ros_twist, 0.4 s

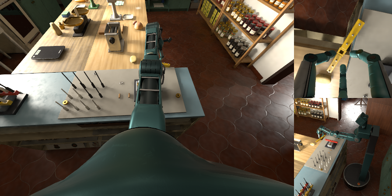R 746 -135 67, 4 -6 -100, -92 38 -6, 43, tips 0 -31 152, 26 15 151, -26 15 151. Base. Camera 99 -7 576, 53 -5 -85, -10 -100 0

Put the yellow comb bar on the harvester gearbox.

twist: {linear: {x: 0.000, y: 0.000, z: 0.000}, angular: {x: 0.00, y: 0.00, z: 0.00}}
gripper: {position: 0.050}
thumb: {thumb_x: 0.000, thumb_y: -0.008, thumb_z: 0.002}
index: {index_x: 0.008, index_y: 0.005, index_z: 0.003}
middle: {middle_x: -0.008, middle_y: 0.005, middle_z: 0.003}
cmd_vel: {linear: {x: 0.000, y: 0.000}, angular: {z: 0.000}}
